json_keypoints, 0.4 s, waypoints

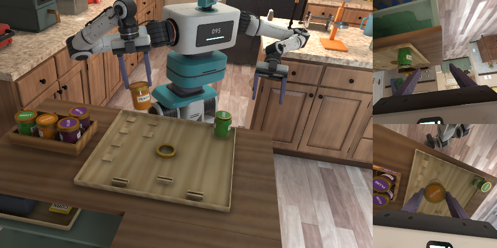R 242 -429 1112, 21 8 -98, 54 82 18, 71. L 472 26 1048, 58 -66 -47, 75 66 0, 95. Base. Camera 1176 -938 1636, -66 52 -54, 58 81 8
{"right": {"points": [217.4, -437.7, 1229.0, 217.5, -465.9, 1103.8, 266.9, -391.3, 1120.1]}, "left": {"points": [402.0, 105.3, 1104.7, 515.3, 64.0, 1048.1, 428.7, -12.3, 1048.1]}, "base": [0.0, 0.0, 0.000]}

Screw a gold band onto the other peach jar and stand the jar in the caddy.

{"right": {"points": [141.0, -557.0, 1235.8, 143.8, -599.2, 1116.5, 168.1, -522.4, 1117.1]}, "left": {"points": [405.0, 113.7, 1104.7, 519.3, 75.4, 1048.1, 434.7, -3.1, 1048.1]}}
